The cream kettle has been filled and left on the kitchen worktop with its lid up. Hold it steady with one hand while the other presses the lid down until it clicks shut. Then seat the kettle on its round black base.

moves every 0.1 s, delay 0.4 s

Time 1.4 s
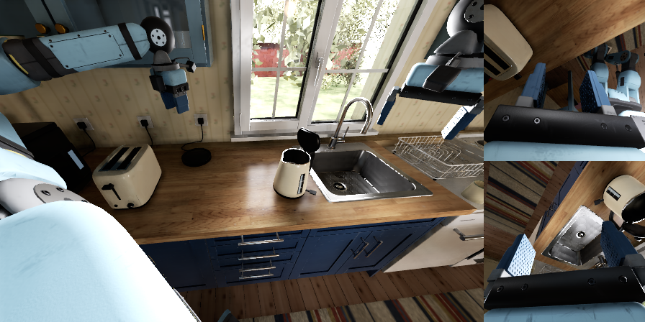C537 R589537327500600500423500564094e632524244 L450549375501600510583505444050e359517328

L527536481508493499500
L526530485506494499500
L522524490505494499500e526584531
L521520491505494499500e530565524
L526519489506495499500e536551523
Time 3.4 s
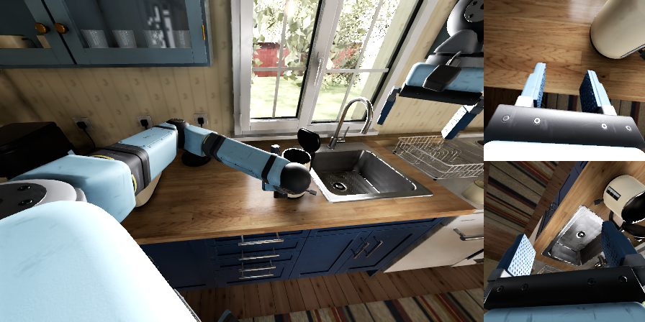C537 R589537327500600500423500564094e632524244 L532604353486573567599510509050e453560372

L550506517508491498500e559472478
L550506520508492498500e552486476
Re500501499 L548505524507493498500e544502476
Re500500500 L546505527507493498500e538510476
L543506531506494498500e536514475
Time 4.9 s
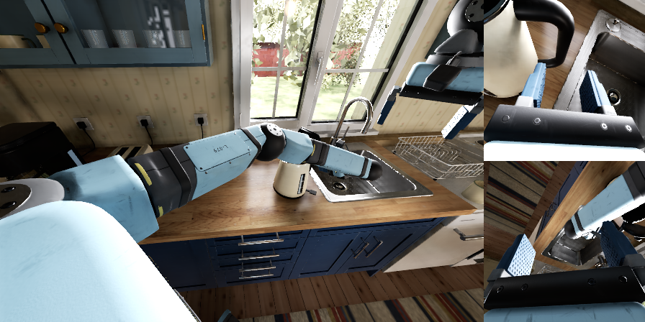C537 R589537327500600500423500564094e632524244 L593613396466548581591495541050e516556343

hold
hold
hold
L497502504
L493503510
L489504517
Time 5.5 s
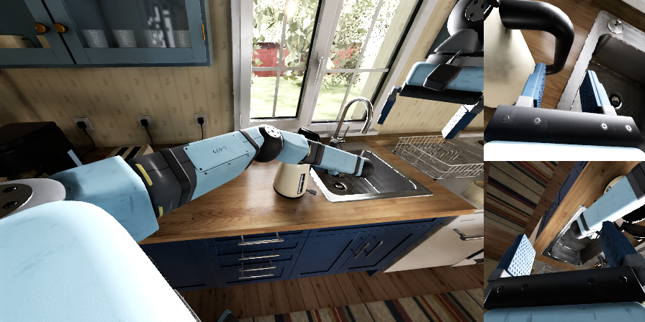C537 R589537327500600500423500564094e632524244 L591615399466549580591496541050e515557344

L486505522
L485504523
L487502521
L491501516
L495500510
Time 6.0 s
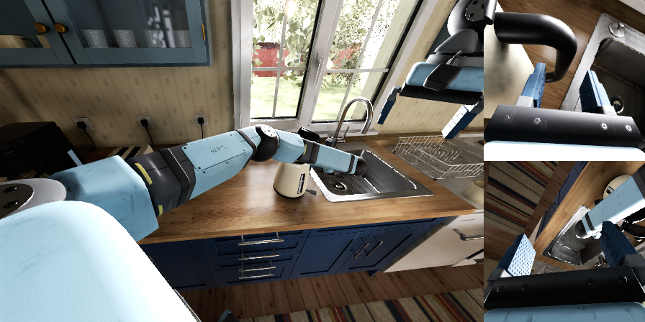C537 R589537327500600500423500564094e632524244 L587616406466549580591496541050e511558347

L497500505
hold
hold
L500500500500499500460
L500500500500499500460
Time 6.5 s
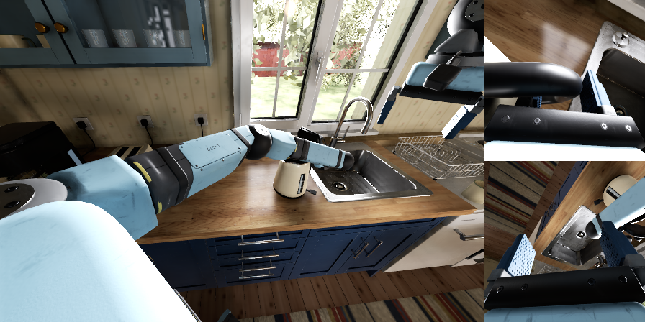C537 R589537327500600500423500564094e632524244 L582617413466549580591496541050e508558350

L500500499500500500460
L500499500500500500460
L500499500500500500474
L500499500
hold
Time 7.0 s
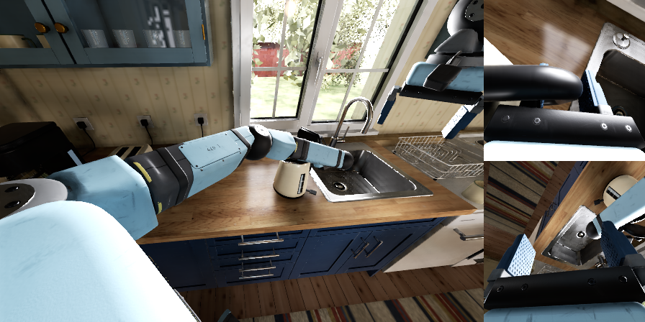C537 R589537327500600500423500564094e632524244 L582617413466549580591496541026e508559350

hold
hold
hold
R499502502500501501460e499497501 L500497500500500502500
R498503504499503503460e499493499 L499494499
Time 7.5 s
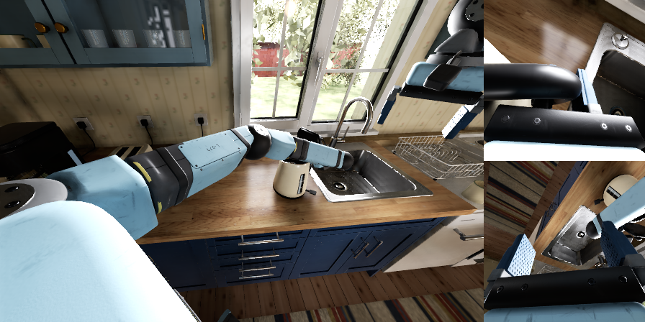C537 R589537327500600500423500564094e632524244 L582617413466549580591495541025e508559350

R496505506499506505460e498494501 L498488497501501503500
R494507509499508506460e497493501 L496483494501502504500
R492510512499510508480e496495504 L495480490500503506500e493481508
R491512514499512510500e495505508 L494478487499505506500
R490513516498513511500e494511510 L495483486499508505500
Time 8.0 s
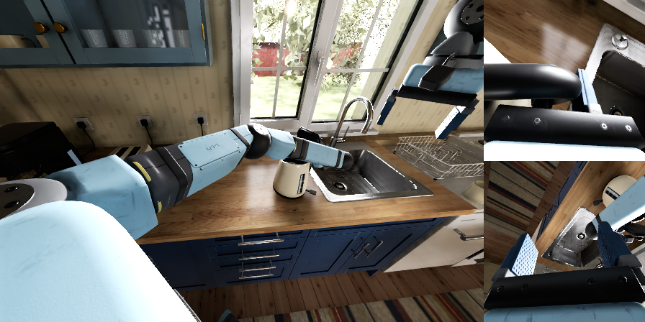C537 R587539329496600499426498567064e631522243 L582616413467548582591493541025e507557350

R490514517498514512500 L494489486499511505500
R490514518498514512500 L494494486498513505500
R489514518498514512500 L494496486498514505500
R489514518498515512500 L494496485499514504500
R490514517499514512500 L494496485499514504500e483486509
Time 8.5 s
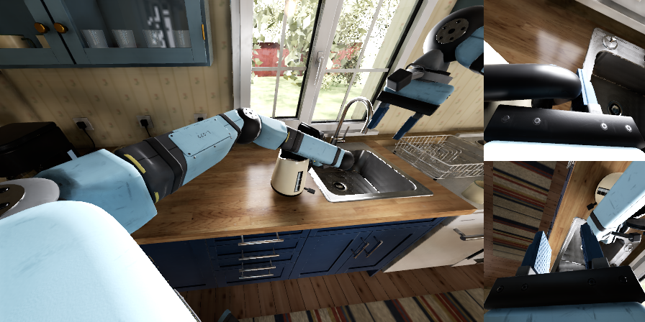C537 R583546338476597498445488583044e629525248 L579609407478544587596494528025e498548357

R490513517499514511500 L494497485498514505500e484486508
R491513518498514511500 L494497485499514505500e485487507
R490513518498514512500e496508505 L494497484499514505500e485489506
R490513518498514512500e495518506 L494497485500514505500e485491506
R491512518498514512500 L494497485500514505500e487490505
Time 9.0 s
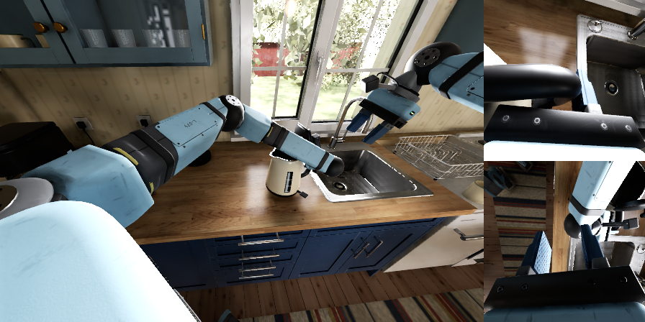C537 R577554349455589504474482595044e625535253 L576609400502544590600493500025e487541364

R491514518498514512500 L494498485500515505500e485489505
R491513518499514511500 L494497485500514505500e487490504
R491513519499514511500 L493497485501514505500e486491504
R491512519498514512500 L494500485501512505500e489494503
R491513519498515512500 L494503487501510505500e490503503
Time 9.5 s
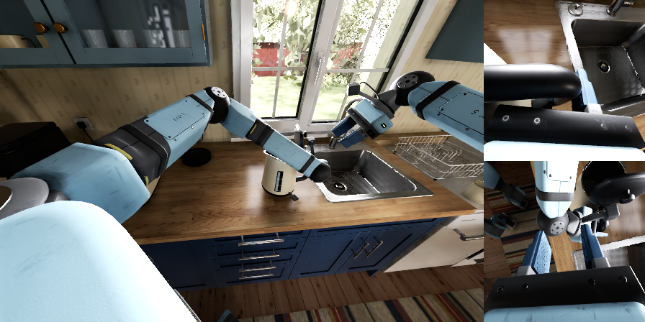C537 R572562360438577514504485599044e621545257 L574609392528544585596493473025e476537368

R492513518498514511500 L495506488501508505500e488513504
R493511517498513511500 L494508490502505505500e494511502
R492509515499511509500 L495508492502503504500e500504500
R495508511500509507500 L497507493e504502499
R498504507500507505500 L498503495e505500499
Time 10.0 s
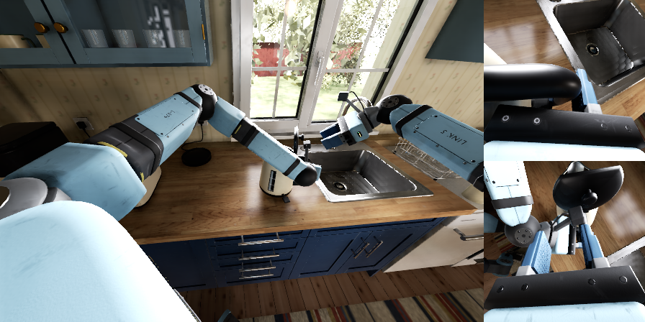C537 R568570371429563530533493594044e617555259 L571612385545545577588494453025e467540371

R498503503500504503500e500501499 L498502496502500506500e506498498
R498500501 L498499498502500507500e507496500
Re498504502 L498497498
R499498499500500500500 L499496499503500505500e504495499
L499497498503500506500e504496499
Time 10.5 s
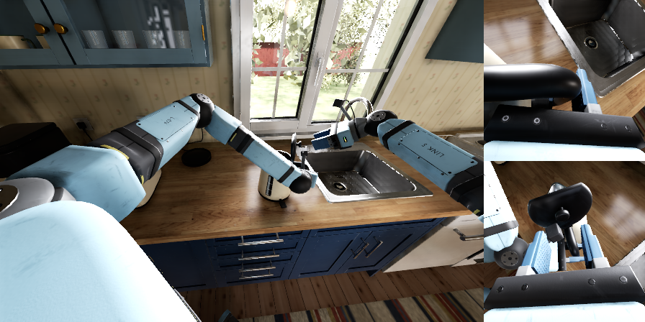C537 R565574377426555540548500588044e615560260 L570617383547545576587495450025e467544371

Le504494499
Le504494499
Le504495499
Le504495499
R500499498 Le504496499
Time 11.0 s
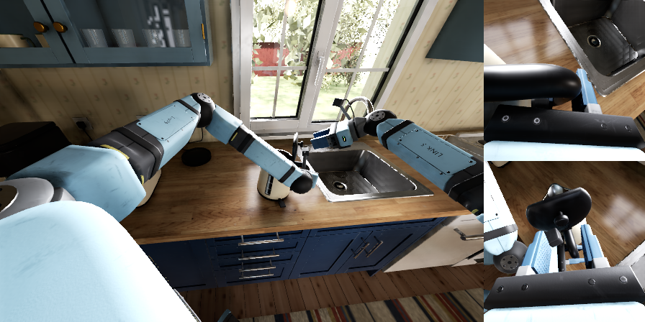C537 R565573378426555540548500588044e615560261 L570616382545545577587498450025e467543371

R499498497 L498496498502500505500e501495500
Re501499500 Le502494499
Le504494499
Le504495499
Le504494499
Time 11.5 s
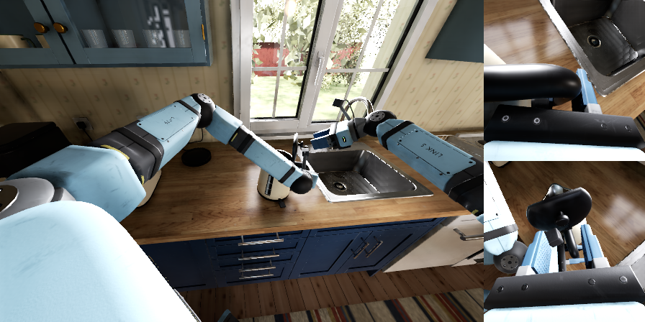C537 R565574377426555540548500588044e615561260 L570617382545545577587498450025e467544371

Le504494499
Le504495499
R498500499 Le504495499
R495502501 Le504495499
R490504503500501500500 Le504495499
